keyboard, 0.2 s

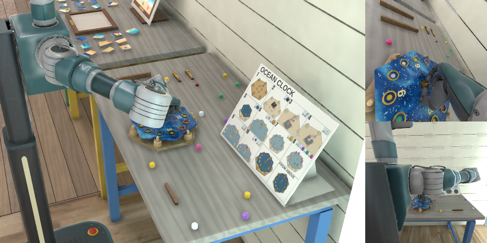R -65 1006 1532, 1 100 -1, 37 0 93, 10, tips 17 29 106, 18 64 108, 7 45 63, -10 42 56, -22 42 51. Base. Camera 1049, 0 55 83, 100 0 0

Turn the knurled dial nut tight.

> s1 e19 x10
